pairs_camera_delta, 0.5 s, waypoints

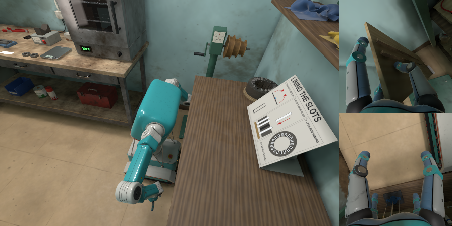R -136 599 1158, -28 63 72, 93 -3 38, 126, tips 0 -73 123, 72 0 123, 0 72 123, -72 0 123. L 613 -29 1608, 77 43 47, -4 77 -64, 3, tips 0 5 122, 75 0 122, 0 -12 122, -89 0 115. Base. Camera 1605, 3 -71 -71

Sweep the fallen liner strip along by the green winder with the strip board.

R: position x=+0 y=+0 z=+0 rotation rx=+0.0 ry=+0.1 rz=-0.1 thumb thumb_x=+0 thumb_y=+0 thumb_z=+0 index index_x=+0 index_y=+0 index_z=+0 middle middle_x=+0 middle_y=+0 middle_z=+0 ring ring_x=+0 ring_y=+0 ring_z=+0 | L: position x=-15 y=-1 z=-2 rotation rx=+0.1 ry=+0.5 rz=-0.4 grip=-3 thumb thumb_x=+0 thumb_y=-22 thumb_z=-17 index index_x=+0 index_y=+0 index_z=+0 middle middle_x=+0 middle_y=+35 middle_z=-32 ring ring_x=+4 ring_y=+0 ring_z=+3 | base forward=+0 left=+0 turn_left=+0.0
